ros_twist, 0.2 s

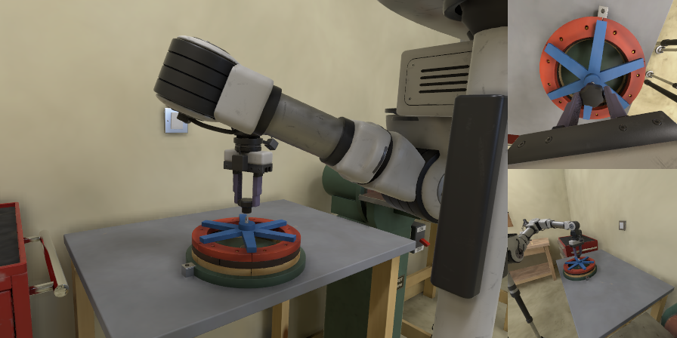R 645 42 152, 0 0 -100, -93 -38 0, 41. Base. Camera -7 499 351, 80 -58 -15, -59 -81 3

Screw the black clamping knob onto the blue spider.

twist: {linear: {x: 0.001, y: -0.004, z: -0.020}, angular: {x: 0.02, y: 0.00, z: 0.11}}
gripper: {position: 0.032}
cmd_vel: {linear: {x: 0.000, y: 0.000}, angular: {z: 0.00}}
